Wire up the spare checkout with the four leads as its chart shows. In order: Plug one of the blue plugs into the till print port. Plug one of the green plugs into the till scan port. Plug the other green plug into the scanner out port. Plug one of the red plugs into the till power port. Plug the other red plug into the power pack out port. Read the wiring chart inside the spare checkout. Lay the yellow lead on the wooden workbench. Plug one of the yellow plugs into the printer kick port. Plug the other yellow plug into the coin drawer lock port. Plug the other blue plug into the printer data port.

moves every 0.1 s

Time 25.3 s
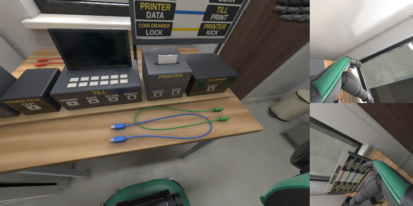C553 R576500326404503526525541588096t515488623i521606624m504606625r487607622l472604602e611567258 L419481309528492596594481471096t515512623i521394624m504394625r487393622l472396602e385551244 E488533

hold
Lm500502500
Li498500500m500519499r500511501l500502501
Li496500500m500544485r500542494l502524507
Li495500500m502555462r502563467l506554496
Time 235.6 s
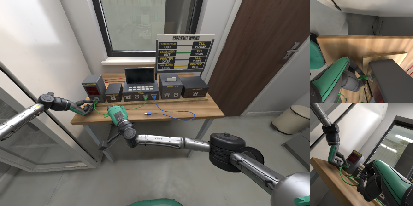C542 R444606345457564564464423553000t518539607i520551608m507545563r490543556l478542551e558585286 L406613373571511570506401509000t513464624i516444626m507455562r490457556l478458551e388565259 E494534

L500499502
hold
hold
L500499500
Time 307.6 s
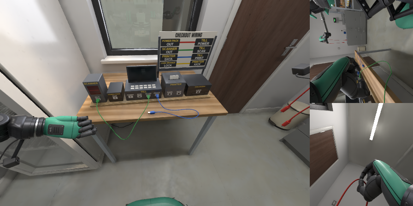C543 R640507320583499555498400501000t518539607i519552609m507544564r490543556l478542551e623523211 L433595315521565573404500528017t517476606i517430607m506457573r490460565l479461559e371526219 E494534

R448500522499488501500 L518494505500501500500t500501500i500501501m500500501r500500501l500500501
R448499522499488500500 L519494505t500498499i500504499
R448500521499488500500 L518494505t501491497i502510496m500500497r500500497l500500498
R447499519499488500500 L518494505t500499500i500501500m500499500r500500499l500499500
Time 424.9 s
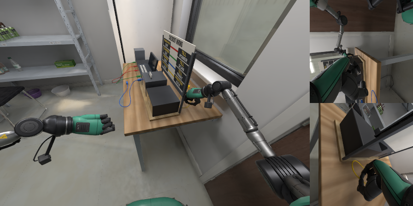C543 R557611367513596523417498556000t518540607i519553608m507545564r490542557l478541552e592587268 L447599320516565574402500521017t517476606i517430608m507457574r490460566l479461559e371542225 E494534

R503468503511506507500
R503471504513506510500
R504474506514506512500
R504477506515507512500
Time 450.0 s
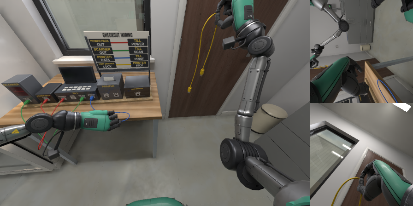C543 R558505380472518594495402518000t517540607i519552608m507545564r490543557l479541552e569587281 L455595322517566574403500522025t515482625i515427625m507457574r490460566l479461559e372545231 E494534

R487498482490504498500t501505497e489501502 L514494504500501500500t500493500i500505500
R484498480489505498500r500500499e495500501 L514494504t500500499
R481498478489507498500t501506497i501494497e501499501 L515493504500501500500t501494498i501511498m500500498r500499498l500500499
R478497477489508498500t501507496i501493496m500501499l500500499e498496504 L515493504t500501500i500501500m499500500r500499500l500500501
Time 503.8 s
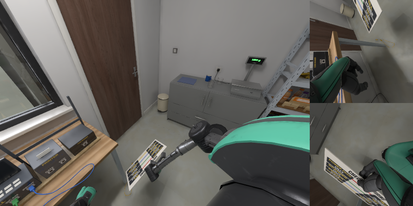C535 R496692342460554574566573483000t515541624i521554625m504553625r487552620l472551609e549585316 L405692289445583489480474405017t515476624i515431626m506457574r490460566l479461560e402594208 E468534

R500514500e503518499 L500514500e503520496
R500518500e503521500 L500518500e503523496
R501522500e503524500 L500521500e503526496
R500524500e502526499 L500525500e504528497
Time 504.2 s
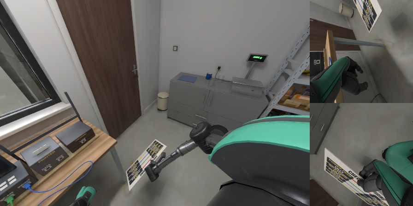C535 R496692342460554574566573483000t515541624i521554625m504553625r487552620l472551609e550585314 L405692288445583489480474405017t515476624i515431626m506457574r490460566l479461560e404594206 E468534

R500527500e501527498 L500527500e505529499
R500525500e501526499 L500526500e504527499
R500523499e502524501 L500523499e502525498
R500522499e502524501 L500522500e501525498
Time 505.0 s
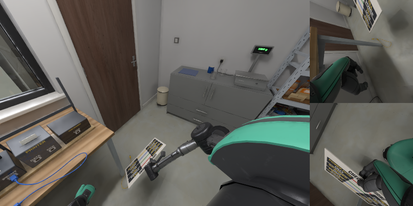C537 R498692338460554574566573483000t515541624i521554625m504553625r487552620l472551609e553587312 L407692285445583489480474405017t515476624i515431626m506457574r490460566l479461560e407596202 E468534

R500523499e502525502 L500523500499500500500e501525499
R500523499e502525502 L500523500e500526499
R501523499e502525503 L500523500e500526499
R501522500e502524503 L500522499e499525498
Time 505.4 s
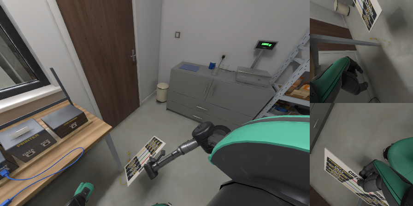C538 R500692336460554574566573482000t515541624i521554625m504553625r487552620l472551609e555586310 L408692283445583489480473406017t515476624i515431626m506457574r490460566l479461560e409596199 E468534

R500522500e502524503 L501522499e499524498
R499523500e501525503 L500523500e500525499
R500523500e502525503 L500524500e500526499
R501523499e503525504 L501523500e499525499
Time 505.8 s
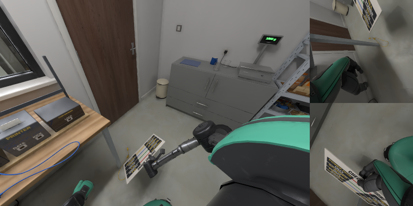C539 R502691333460554574566573482000t515541624i521554625m504553625r487552620l472551609e557586308 L411691279445583489480474406017t515476624i515431626m506457574r490460566l479461560e410596195 E468534

R501523500500500500500e502525503 L500523499e499525499
R500521499e502524504 L500521500e498524498
R500522500e502525504 L500523499e499525499
R500522500e502525504 L500523500e499525499
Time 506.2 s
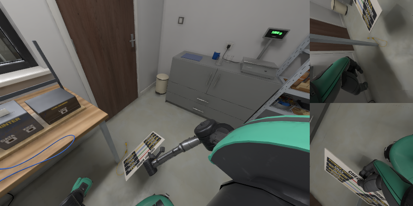C541 R504690329461554574566573482000t515541624i521554625m504553625r487552620l472551609e561586306 L413690276445583489480474406017t515476624i515431626m506457574r490460566l479461560e412596191 E468534

R500523500e502525504 L500523499e499525499
R500521500500500500500e503525504 L500521500e498524498
R500523499e502526504 L500523499e499525498
R500522499e502526504 L500523500e499526499
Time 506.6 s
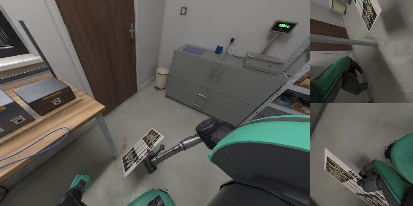C543 R507688324461554574566573482000t515541624i521554625m504553625r487552620l472551609e564585303 L415688272445583489479474406017t515476624i515431626m506457574r490460566l479461560e413595187 E468534

R500523499e502526504 L500523500e499526499
R500522500e503525505 L501521500e498525499
R500522500e503526505 L500522499e498525498
R500522500t503530485m500493496r501497499e503526505 L500522500e498526498
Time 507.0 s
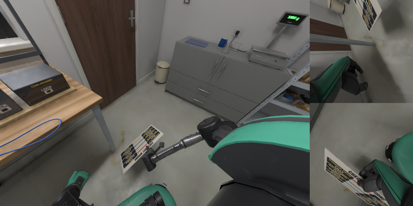C546 R510686320461554575566573481000t515541624i521554625m504553625r487552620l472551609e568584300 L418686268445583489479474406017t515476624i515431626m506457574r490460566l479461560e415594182 E468534

R500522500e503527505 L500523500e498526498
R500523500e503527505 L500522500e498526499
R500521500e504527505 L500522500e498526498
R500522500e504528505 L500523500e499527498
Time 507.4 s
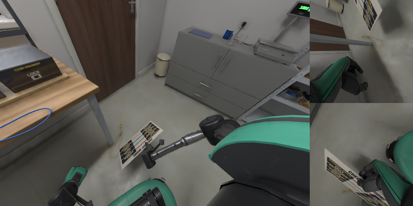C548 R513682315462554575566573481000t515541624i521554625m504553625r488552621l472551609e572583296 L422682263445583490478474406017t515476624i515431626m506457574r490460566l479461560e417592177 E468534

R500521500e504528505 L499522500e498527498
R500523500e504528505 L500522500e498527498
R500522500e504528505 L500522500e499527498
R499521501e504528505 L500521500e499527498
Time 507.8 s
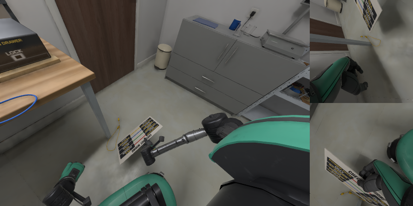C551 R517678309462554575566573480000t515541624i521554625m504553625r488552621l472551609e577581292 L425678258445583490477474406017t515476624i515431626m506457574r490460566l479461560e418590171 E468534

R500519501e505527505 L499519501e499527497
R500516501e506526505 L499516501e498526497
R499512501501500501500e506523504 L500513501e498522496
R499508501e505516502 L500508501501500500500e500516497
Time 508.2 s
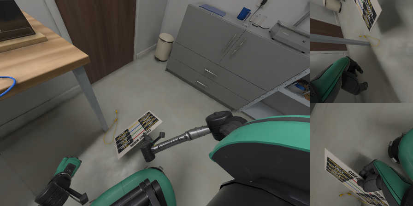C554 R521671304463554576565573480000t515541624i521554625m504553625r488552621l472551609e583578288 L428671254445583491476474407017t515476624i515431626m506457574r490460566l479461560e420587165 E468534

R500505501e503510500 L499504501e503509497
R500502500e501504498
R500501500501500500500 L500501500
hold
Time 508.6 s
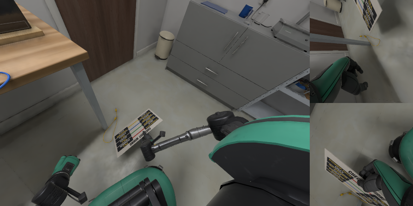C554 R521670304463553576565574480000t515541624i521554625m504553625r488552621l472551609e585579287 L428670254444583492476475406017t515476624i515431626m506457574r490460566l479461560e420588164 E468534

hold
hold
R501501499
R501504498499500500500e502505497 L501504499e506506497
R502512497e506516493 L501513498499500500500e515516493
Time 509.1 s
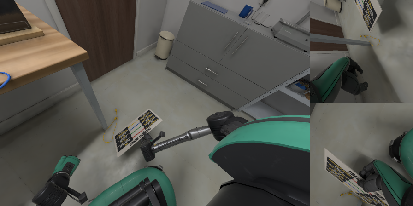C554 R521670303463553576565574480000t515541624i521554625m504553625r488552621l472551609e585579286 L428670254444583492476475406017t515476624i515431626m506457574r490460566l479461560e421588164 E468534

R502521497e508528491 L502521496e521527490
R501522499e509532492 L501522498e521531490
R499516501e508527493 L499516501e520527491
R498505503e507516492 L498505503501500501500e519517493
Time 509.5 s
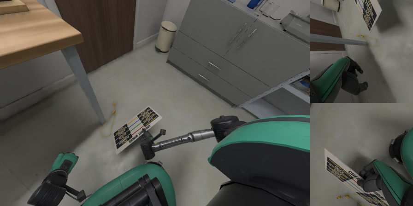C557 R525667297464554576565573478000t515541624i521554625m504553625r488552621l472551609e591579277 L431667249445583492475474407017t515476624i515431626m506457574r490460566l479461560e431587156 E468534

R498499502e504506493 L498499502e514506496
hold
R500500499501500500500
hold
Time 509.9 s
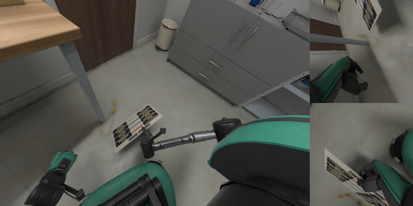C557 R524665298464553577565573479000t515541624i521554625m504553625r488552621l472551609e592579275 L430665250444582492475474407017t515476624i515431626m506457574r490460566l479461560e434588155 E468534

hold
L500500500 E506500
E527501
E558502
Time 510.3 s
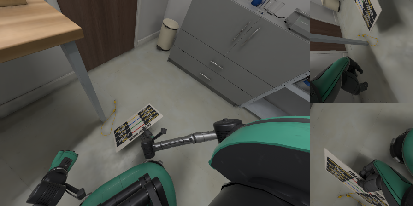C557 R526665297466553578564573478000t515541624i521554625m504553625r488552621l472551609e593579273 L431665251444582493473474407017t515476624i515431626m506457574r490460566l479461560e433588156 E470534

E589503
E606503
E602503
E576503
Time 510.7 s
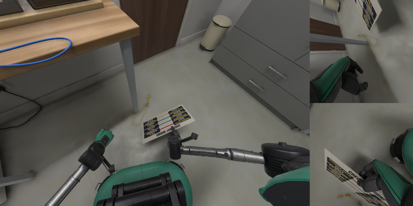C564 R548663284494553584553573458000t515541624i521554625m504553625r488552621l472551609e603578239 L443664272445582512444474422017t515476624i515431626m506457574r490460566l479461560e413586182 E491535

hold
hold
hold
hold
